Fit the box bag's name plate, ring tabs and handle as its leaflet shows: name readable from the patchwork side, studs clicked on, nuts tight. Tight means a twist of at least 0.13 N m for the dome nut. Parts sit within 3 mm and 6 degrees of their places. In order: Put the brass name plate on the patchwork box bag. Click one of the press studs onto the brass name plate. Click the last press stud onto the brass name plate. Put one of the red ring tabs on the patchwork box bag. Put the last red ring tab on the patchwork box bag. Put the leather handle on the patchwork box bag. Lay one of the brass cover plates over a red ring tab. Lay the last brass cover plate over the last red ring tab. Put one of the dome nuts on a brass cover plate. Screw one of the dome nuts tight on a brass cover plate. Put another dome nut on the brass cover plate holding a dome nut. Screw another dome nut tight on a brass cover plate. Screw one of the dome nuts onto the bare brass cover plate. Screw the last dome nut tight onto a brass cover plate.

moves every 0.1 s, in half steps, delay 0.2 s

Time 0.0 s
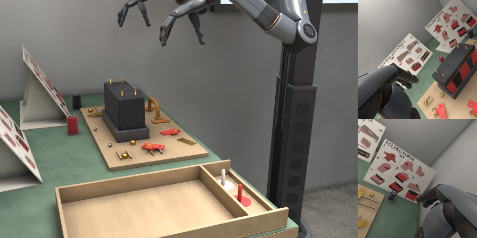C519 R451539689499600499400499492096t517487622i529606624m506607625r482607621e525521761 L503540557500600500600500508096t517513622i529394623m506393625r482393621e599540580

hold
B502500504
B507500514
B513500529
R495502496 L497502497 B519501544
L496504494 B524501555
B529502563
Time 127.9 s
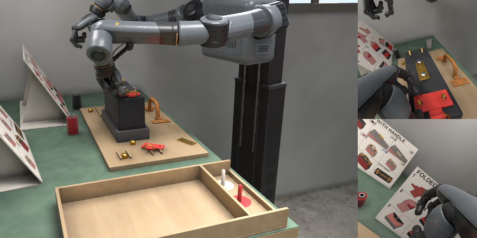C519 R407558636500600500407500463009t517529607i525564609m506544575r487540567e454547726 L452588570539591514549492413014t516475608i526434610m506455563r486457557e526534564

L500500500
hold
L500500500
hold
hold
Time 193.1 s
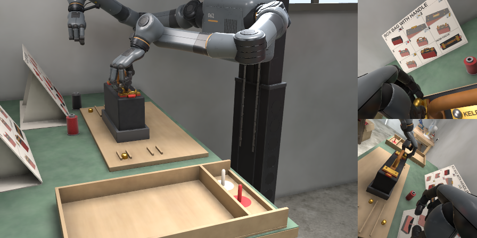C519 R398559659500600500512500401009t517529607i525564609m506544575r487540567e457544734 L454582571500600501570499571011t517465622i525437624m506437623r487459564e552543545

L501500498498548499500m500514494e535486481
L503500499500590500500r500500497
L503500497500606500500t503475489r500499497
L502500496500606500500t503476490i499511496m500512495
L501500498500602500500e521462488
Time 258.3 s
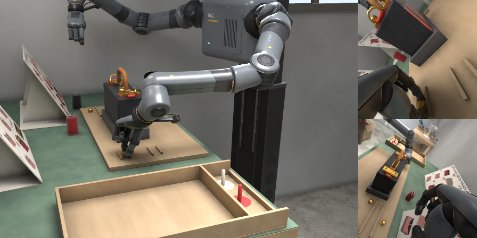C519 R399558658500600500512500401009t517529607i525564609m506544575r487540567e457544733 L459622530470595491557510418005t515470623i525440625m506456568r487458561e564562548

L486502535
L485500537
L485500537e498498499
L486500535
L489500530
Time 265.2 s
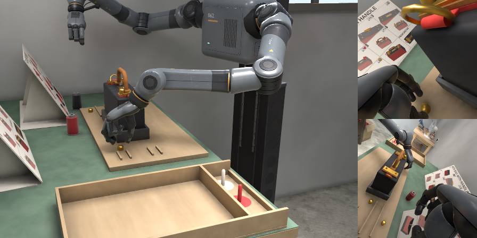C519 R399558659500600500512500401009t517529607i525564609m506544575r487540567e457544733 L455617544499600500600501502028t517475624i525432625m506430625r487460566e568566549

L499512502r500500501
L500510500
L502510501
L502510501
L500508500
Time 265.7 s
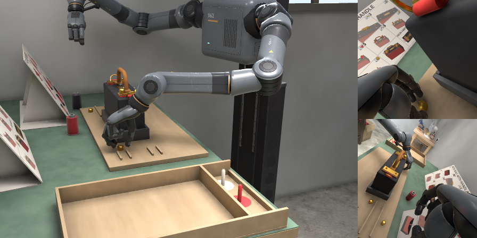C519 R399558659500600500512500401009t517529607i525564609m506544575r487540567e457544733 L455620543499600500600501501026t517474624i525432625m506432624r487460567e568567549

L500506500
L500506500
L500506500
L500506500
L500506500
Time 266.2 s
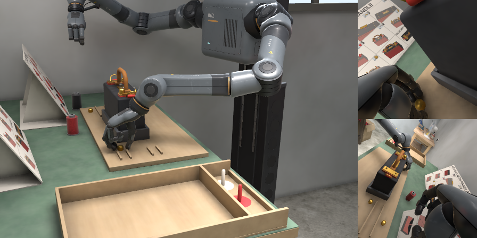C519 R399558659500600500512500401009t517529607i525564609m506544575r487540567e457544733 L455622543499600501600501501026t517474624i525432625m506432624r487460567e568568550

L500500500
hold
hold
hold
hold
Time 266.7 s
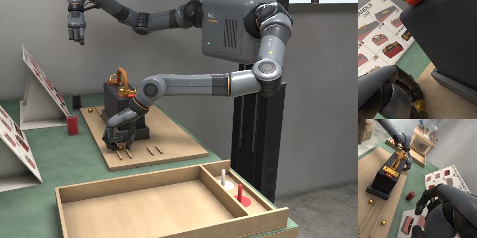C519 R399558659500600500512500401009t517529607i525564609m506544575r487540567e457544733 L454622543499600501600501501026t517475624i525432625m506432624r487460567e568568550

hold
Lt500496500i500504500m500503500
Lt500494500i499505500m500505500
Li499506500
Lt500494500i499506500m500505500
Lt500495500i499506500m500505500
Lt500494500i500504500m500505500
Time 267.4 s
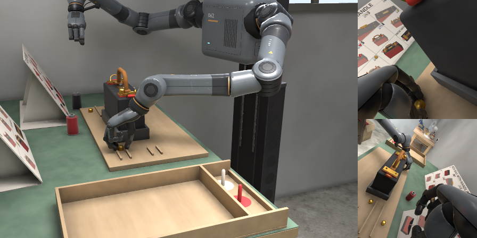C519 R399558659500600500512500401009t517529607i525564609m506544575r487540567e457544733 L455622543499600500600501501017t517470624i525437625m506436624r487460567e568568550

Lt500498499i500500499m500502500
Lt500494498i500503499m500501499r500500499
Lt501490497i500505498m500503498r500500497
Lt501487496i499507498m500505497
Lm500505498r500500497
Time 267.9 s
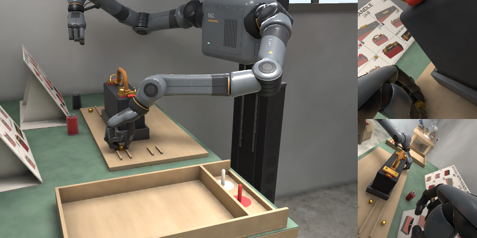C519 R399558659500600500512500401009t517529607i525564609m506544575r487540567e457544733 L455622543499600500600501501013t517469624i525440625m506439625r487460567e568568550

Lr500500497
Lr500500497
Lr500500497
hold
L500498500r500500497
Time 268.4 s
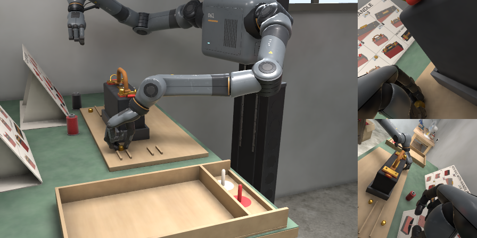C519 R399558659500600500512500401009t517529607i525564609m506544575r487540567e457544733 L455622543499600500600501501011t517468623i525441625m506439624r487460562e568568550

L500492500
L502482501500498500500
L504462502500490500500r500499498
L505442502500478500500
L509422504500458500500
L513412506500440500500r500499499
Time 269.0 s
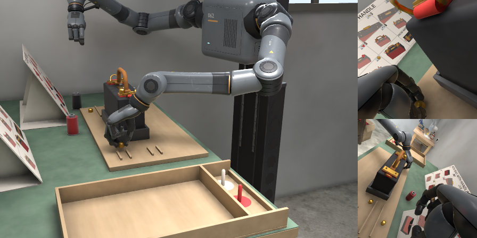C519 R399558659500600500512500401009t517529607i525564609m506544575r487540567e457544733 L455618544499600501600501504011t516468623i525441625m506439624r487459558e569567549

L512412508500434500500
L512418508501434498500
L510424507501434498500
L510426507499432497500
L509428509499432497500
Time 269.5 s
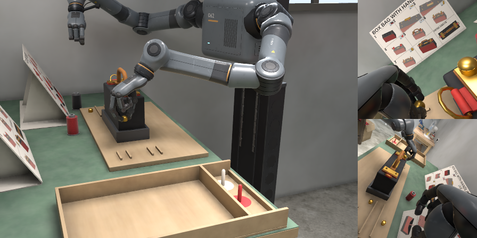C519 R399558659500600500512500401009t517529607i525564609m506544575r487540567e457544733 L458596545499600501584501554011t516468623i525441625m506439624r487458557e568566549

L510428511499434497500e436478515
L509428513501434498500e433472518
L504432524501436498500e438430496
L500450539501444498500e456360462
L499468546499448497500e464326464
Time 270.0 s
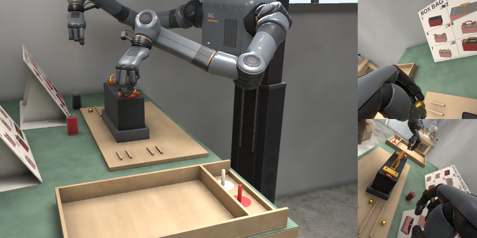C519 R399558659500600500512500401009t517529607i525564609m506544575r487540567e457544733 L461576547499600500536500593011t516468623i525441625m506439624r487458556e553562553

L507486553501446498500e457342494
Re499504497 L516508571501442498500e456374520
L523524576501450498500e460406530
L523532565501472498500e474442523
L520532544e487468514
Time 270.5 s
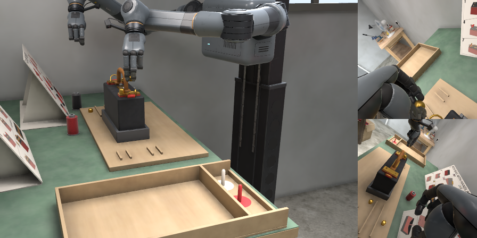C519 R399558659500600500512500401009t517529607i525564609m506544575r487540567e457545733 L462570562499600500483500598011t516468623i525441625m506439624r487458556e541525550

L510516518503498499500
L504504502
hold
L500500500501500498500t502490497m500506497r500499500
hold
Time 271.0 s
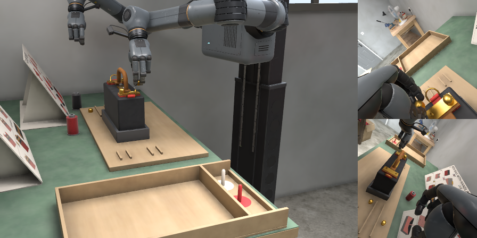C519 R399558659500600500512500401009t517529607i525564609m506544575r487540567e457544733 L466576571499600500470500595011t516468623i525441625m506439624r487458556e537517553

hold
L491506509e491490509
L485512518e479478521
L486514516e483482519
L492512507e491492509
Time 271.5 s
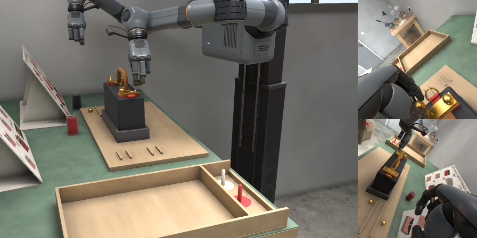C519 R399558658500600500512500401009t517529607i525564609m506544575r487540567e457544733 L465576572500600500470500595011t517468623i525441625m506440624r486457556e536516554

L497508503e496496505
hold
hold
hold
hold
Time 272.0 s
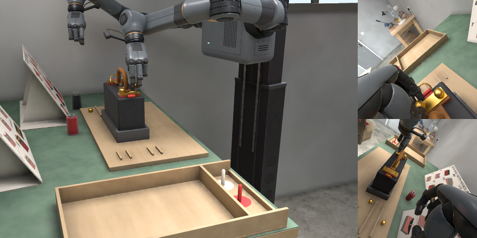C519 R399558659500600500512500401009t517529607i525564609m506544575r487540567e457544733 L463579574500600500470500595011t517468623i525441625m506440624r486457556e534513557

L501500498
L503500497501502498500e501486503
L503504497e500482504
L501506498e498486505
L500510500e498488505
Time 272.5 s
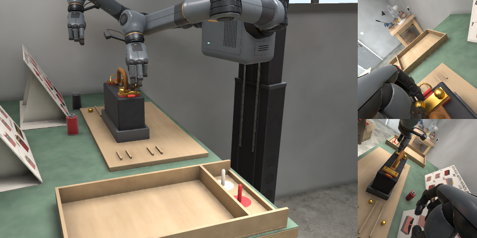C519 R399559659500600500512500401009t517529607i525564609m506544575r487540567e457544733 L463579574501600501470500596011t517468623i525441625m506440624r486457556e534512557

L500510500e498490505
L500508500e498490505
L500506500e500488504
Lt501489497m500504499e498494504
L500500500
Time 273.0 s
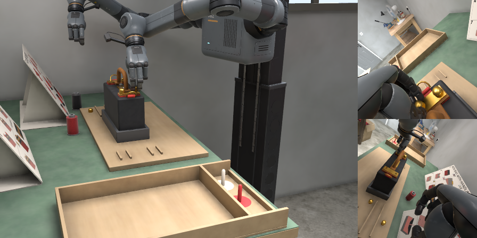C519 R399558659500600500512500401009t517529607i525564609m506544575r487540567e457544733 L463582574501600500471500596011t517469623i525441624m506440623r486457556e533509558

hold
hold
hold
hold
hold
L500502500500516500500
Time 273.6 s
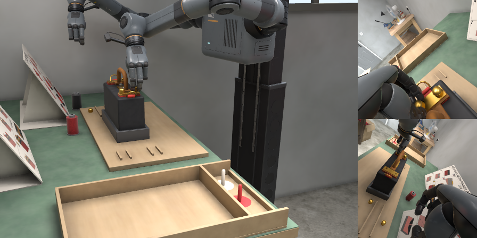C519 R399558659500600500512500401009t517529607i525564609m506544575r487540567e457544733 L463582574501600501471500596011t517468623i525441625m506440624r486457556e533508559

L500502500500530500500
L502500501500536500500
L500500500500540500500
L500502500500560500500
L500500500499580502500
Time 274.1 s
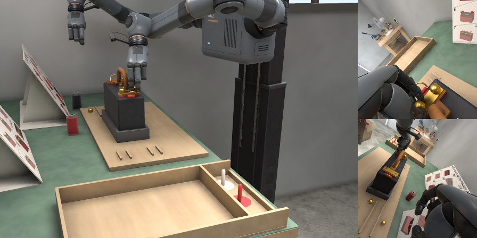C519 R399558659500600500512500401009t517529607i525564609m506544575r487540567e457544733 L463582574501600500493500600011t517468623i525441625m506440624r486457556e536507557

L502500501499588502500e564486461
L503500499500590500500
L501500498500590500500
L501500498500584500500t499489497e566498471
L501500498502552501500
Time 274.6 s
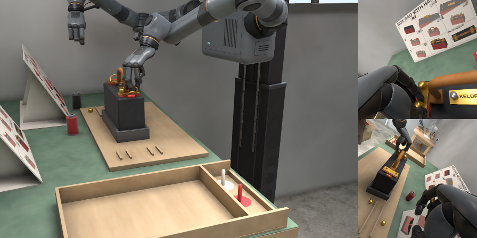C519 R399558659500600500512500401009t517529607i525564609m506544575r487540567e457544733 L463582575501600499564500577010t518468623i524443624m506440624r486457556e550504548

hold
hold
hold
L502500495500548500500t499492498i500503499m500504498
L506500496502580501500t500497500i500501500m500501500
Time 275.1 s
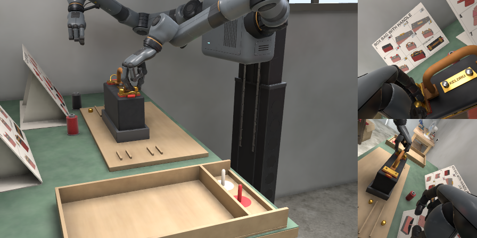C519 R399558659500600500512500401009t517529607i525564609m506544575r487540567e457544733 L463582575501600500585500553010t517468623i524443624m506440624r486457556e559504544

L504498495501516503500t501500500i500499500m500499500e518500495
L502498496502432501500t500502500i500499500m500499500
L498498499502392501500t500503500i500498500m500499500e429498525
L497498501500386500500t499503500i500498500m500498500
L497498501498386499500t500503500i500497500m500497500e406500547
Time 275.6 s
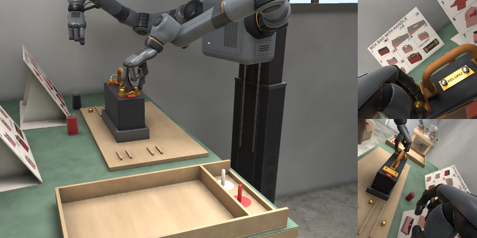C519 R399558659500600500512500401009t517529607i525564609m506544575r487540567e457544733 L464582575500600501583499556014t518469624i525440625m506437625r486457556e562505542

L500500500500386500500t500500499i500499499m500499499
L499502502500386500500i500498500r500501502e416516554
L499504502499394497500t500496500i500503500m500503500r500503510
L498502504499434497500m500504500
Lm500504500
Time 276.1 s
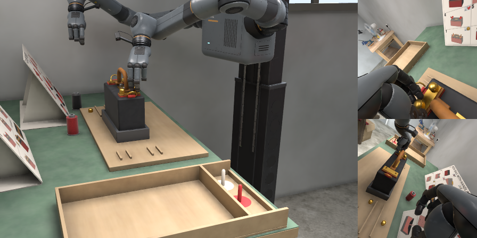C519 R399558658500600500512500401009t517529607i525564609m506544575r487540567e457544733 L464582574499600500490499599017t517471623i525437624m506436624r487458558e539507554

Lt499500500i500501500m500501500
Lt500495498i500504498m500503498r500499500
L500500504500500500500t501487496i499507497m500506497r500500497
L500500504500508500500t502481493i499511496m500509496
L499498502500548500500t502479492i499513496m500510496r500500497
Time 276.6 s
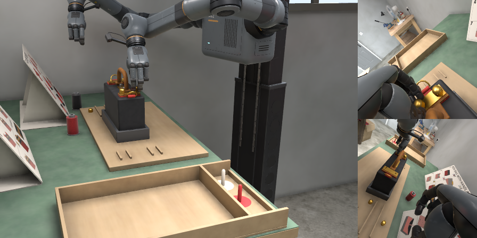C519 R399558658500600500512500401009t517529607i525564609m506544575r487540567e457544733 L464582574500600500471500596012t517467623i525439625m506438624r487460566e533509558

L502498501500592500500t503478491i499514495m500512495r500500497e555476461
L504498502500612500500t503479492r500500497
L502498501500614500500t503480492m500511495r500500497
L500498500500614500500t503481493i499512496m500510496r500500497e590492453
L500498500500614500500t502486495i499508497m500507497
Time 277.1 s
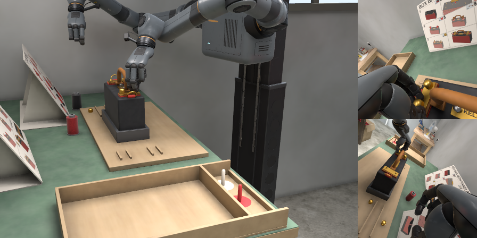C519 R399558659500600500512500401009t517529607i525564609m506544575r487540567e457544733 L464582574500600500538500592009t517465623i525440624m506439624r487460561e543506551

L502498501502614501500t501495498i500503499m500502499r500500501e587496469
L503498499502598501500t500501500i500499500m500499500
L498496499502518501500i500498500
L497496501502430501500t500501500i500498500m500498500e459502512
L497496503500392500500t500501500i500498500m500497500
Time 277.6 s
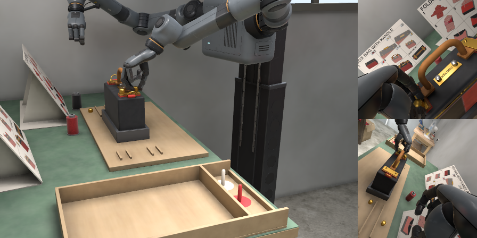C519 R399558658500600500512500401009t517529607i525564609m506544575r487540567e457544733 L465582574500600500597500524012t517468623i525439625m506438624r487460560e565504542

L495496502500384500500t500502500i500498500m500497500e411500536
L498500499500384500500m500498500
L498502499500384500500t500500499i500501500m500501500e408508553
L500502500498384499500t500499500i500501500
L500502500498392499500t500499501i500502500r500500506
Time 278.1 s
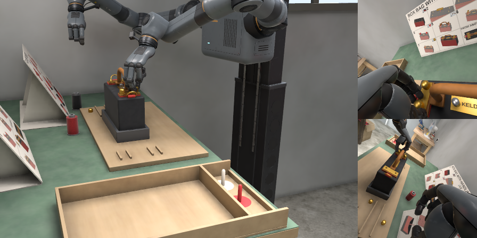C519 R399558659500600500512500401009t517529607i525564609m506544575r487540567e457544733 L464582575499600501533499594018t517470623i525436624m506435624r487460561e548505548

L501504503499432497500t500498501i500504500m500504500
L501502503499476497500t500497501m500500501
Lt500498499i500501499m500502499
Lt501490496i500505498m500506497r500500498
Lt502487495i499507497m500507496r500500497
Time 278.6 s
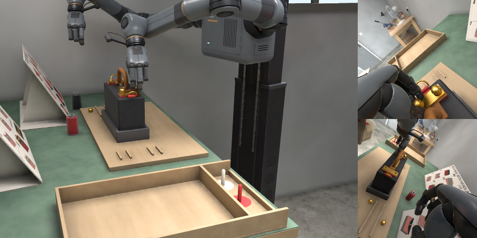C519 R398559659500600500512500401009t517529607i525564609m506544575r487540567e457544733 L463582574500600500471500596014t517467624i525439625m506435625r487460566e533510558

L502500501500508500500t502482494i499510497m500509497
L502498501500548500500t502480492i499512496m500510496r500500497e526482481
L502498501500590500500t502484494i499510497m500508497r500500497
L503498499500610500500t502483493i499511496m500509496e575478451
L503498499500614500500t503481492i499511496m500510496r500500497
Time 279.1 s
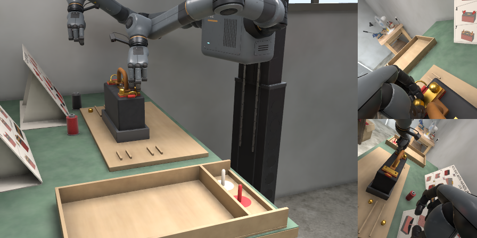C519 R398559659500600500512500401009t517529607i525564609m506544575r487540567e457544733 L463582574500600500496500600009t517464622i525439624m506437624r487460563e536508556

L501498498500614500500t503478491i499512496m500510496e592492452
L501498498500606500500r500499497
L501498498501564503500
L501498498501522503500t503479492r500499498
Lt502480492i499510496m500509496r500499498
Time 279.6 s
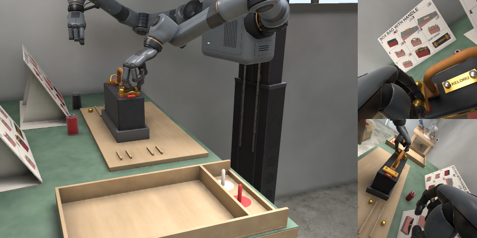C519 R399558658500600500512500401009t517529607i525564609m506544575r487540567e457544733 L464582575500600500583500556009t517465622i525440624m506438624r487459559e558505544

Lt502484494i499509497m500507497
L498498499t501489496i500506497m500504498r500499499
L500498500500512500500t501493498i500504499m500503499
L501498498501556498500t500498500i500501500m500501500e535492492
L502498496501568498500t500501500i500499500m500499500r500501501
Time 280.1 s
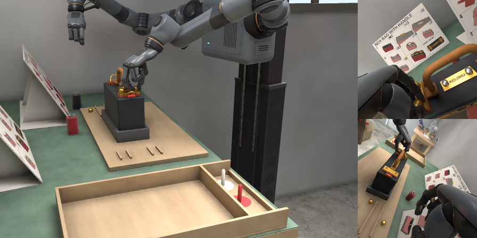C519 R399558659500600500512500401009t517529607i525564609m506544575r487540567e457544733 L464582575500600500586500551010t517465622i525440624m506438624r486458556e560506543

L501496498500498500500
L498496499502422501500t500500499i500498500m500498500e454500514
L497496503502390501500t500501500i500498500m500497500
L497498503500384500500t500501500m500498500e410498538
L497500501498384499500m500500499
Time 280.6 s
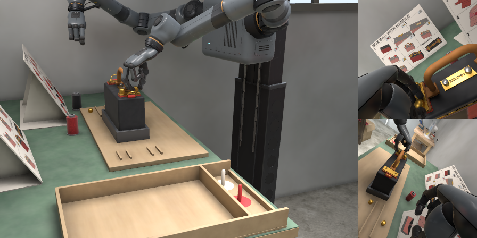C519 R399558658500600500512500401009t517529607i525564609m506544575r487540567e457544733 L464582574500600501581499559015t517469623i525437624m506436624r487458557e561505543

L498502499498384499500i500501500m500502500r500500501e407510555
L500504500498386499500i500501500r500501503
L500502500499400497500t500502501i500503500m500501501r500501510
L501502503499442497500i500504500m500503501
Lt501495499i500502499m500502499r500500506
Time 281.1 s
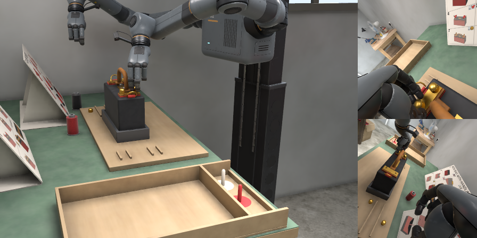C519 R399558659500600500512500401009t517529607i525564609m506544575r487540567e457544733 L464582574499600500487500599016t517469623i525437624m506436624r487459559e538507555

Lt502481494i499508497m500508496r500500499
Lt504471489i499513495m500513494r500500497
L502500501t503473488i499514495m500512494
L502498501500514500500i499515495m500513495r500500497
L503498499500558500500t502478491i499513496m500511496r500500497e533482475
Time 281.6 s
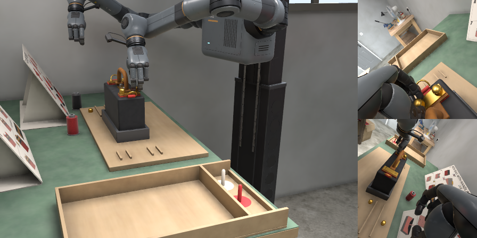C519 R399558659500600500512500401009t517529607i525564609m506544575r487540567e457544733 L464582574500600500471500596009t517465622i525439624m506439623r487460564e533510558

L501498498502596501500t502484494i499511497m500509497
L503498499502612501500t502482493i499511496r500500497e578478450
L503498499500614500500m500509496
L501498498500614500500t502480492r500499497
L501498498500614500500t502487496i499507498m500506498r500500499e592498461
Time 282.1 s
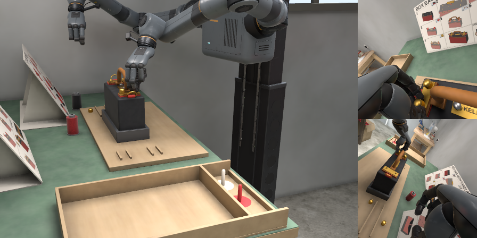C519 R399558659500600500512500401009t517529607i525564609m506544575r487540567e457544733 L464582574500600500542500591009t517465623i525439624m506439624r487460560e545506550

L503500499502614501500t500497499i500501500m500501500r500500501
L501498498501586503500t500501500i500499500m500499500
L498496499501500503500t500501500i500498500m500498500e504496500
L497496501502420501500t500501500i500498500m500498500e451496517
L497496503502388501500t500502500i500498500m500497500
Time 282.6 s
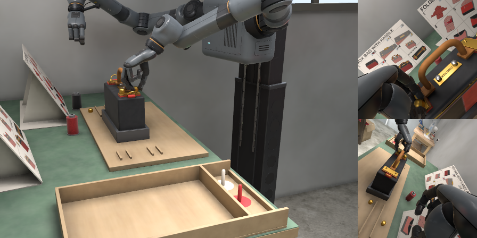C519 R399558658500600500512500401009t517529607i525564609m506544575r487540567e457544733 L465582574500600500597500525013t517467623i525438625m506438624r487459560e566505541

L496498500500384500500i500498500e410500538
L498500499500384500500i500499500
L498500499500384500500i500501500m500501500r500500501e408510553
L500502500501384498500i500501500r500501504
L499502502499398497500t500498501i500503500m500503501r500500507
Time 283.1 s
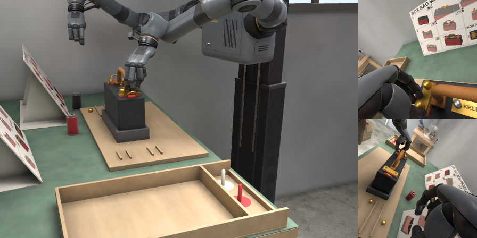C519 R399558659500600500512500401009t517529607i525564609m506544575r487540567e457544733 L464582574499600501528499596018t517470623i525435625m506435624r487459560e547505549

L501504503499442497500t500497501i500505500m500504501
Lm500504500
Lt500497499i500502499m500502499r500500501
Lt501491497i500504498m500504497r500500497
Lt501488496i500505498m500504498
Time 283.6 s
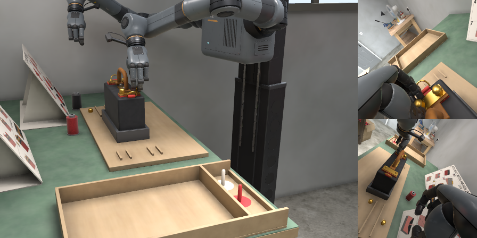C519 R398559659500600500512500401009t517529607i525564609m506544575r487540567e457544733 L464582574500600500471500596013t517468624i525438625m506438625r487459567e534510558

L499500502500514500500t501487496i499506498m500505498
L500498500500558500500t501487495i499507498m500506498r500500497e532480477
L503498499500596500500r500500497
L503498499500612500500t502487495i499508497m500507497e578480450
L503498499499614502500t502484494i499509497m500507497r500500497
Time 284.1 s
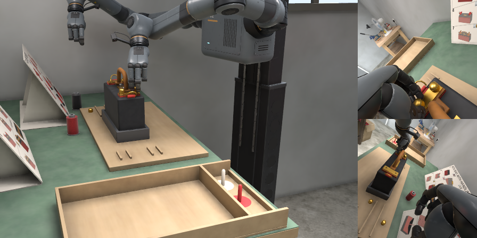C519 R398559659500600500512500401009t517529607i525564609m506544575r487540567e457544733 L464582574500600500500500600010t517465623i525438624m506439624r487459563e537508556

L501498498499614502500t502480492i499510496m500508496e593492454
L500496500500600500500t502479492i499511496m500509496r500500497
L500496500500556500500t502478491i499512496m500510496r500499497
L500496500501518503500
L498496499t503479492m500509496
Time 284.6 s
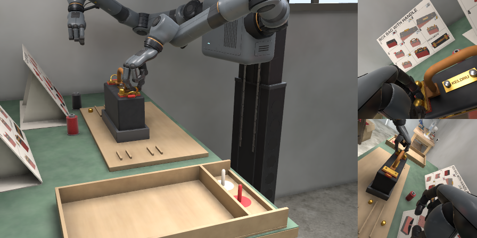C519 R399558658500600500512500401009t517529607i525564609m506544575r487540567e457545733 L465582574501600500583500555009t517465623i525439624m506440624r487459559e558505544

Lt502480492i499511496r500499499
L500496500t502481493i499510497m500508497
hold
L500496500500524500500t501490497i500505498m500504498
L503498499501572498500t501500500i500500499m500501500e542492490
L503496499501552498500t500501500i500499500m500499500r500501500
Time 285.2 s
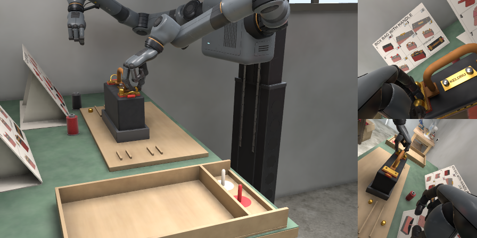C519 R399558659500600500512500401009t517529607i525564609m506544575r487540567e457544733 L464582574500600500585500553009t517465623i525439624m506440624r486458556e561505543

L500492500500468500500t500501500i500498500m500498500
L498494504500406500500t499501499i500499500m500498499e442502517
L498498505499388502500t500502500i500499500m500497500
L497500501499384502500i500499500e409500540
L498502499500384500500m500498500
